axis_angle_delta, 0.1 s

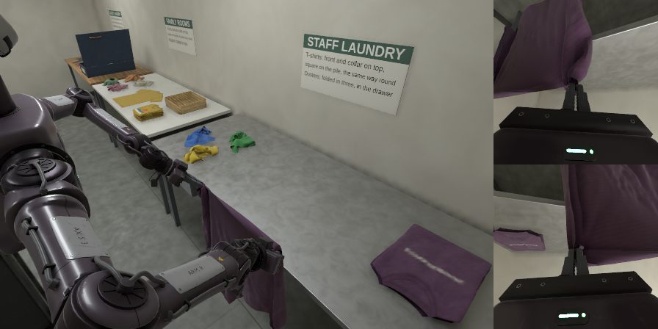R 498 -371 1035, 72 18 -67, -25 97 0, 3. L 519 77 1035, 63 -39 -67, 52 85 0, 4. Base. Camera 104 -755 1693, 53 66 -54, 77 -64 -4

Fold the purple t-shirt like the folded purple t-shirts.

right position: -0.7 -0.1 -2.8; rotation: -0.15 0.99 0.00 3.1; gripper: 0.0
left position: -0.5 0.1 -2.7; rotation: 0.50 0.85 0.16 3.1; gripper: 0.0
base: 0.0 0.0 0.0
